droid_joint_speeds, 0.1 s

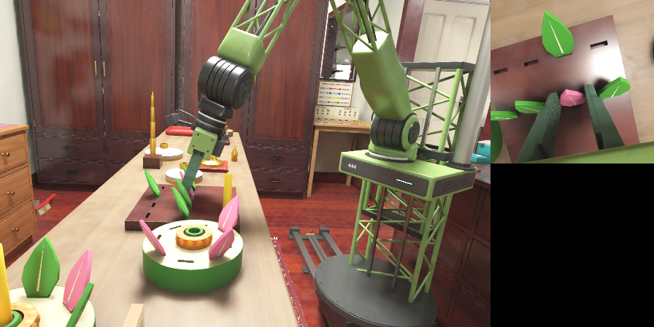R joints -5 41 106 -32 20 64, 901 32 843, 28 -16 -95, -49 -87 0, 33. Torso joints 562. Base. Camera 1169 643 1077, -55 -79 -25, -83 56 7

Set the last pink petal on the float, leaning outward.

[0.01, -0.14, -0.05, 0.26, 0.15, -0.28, 0.69, 0.002, 0.000, 0.000, 0.00]
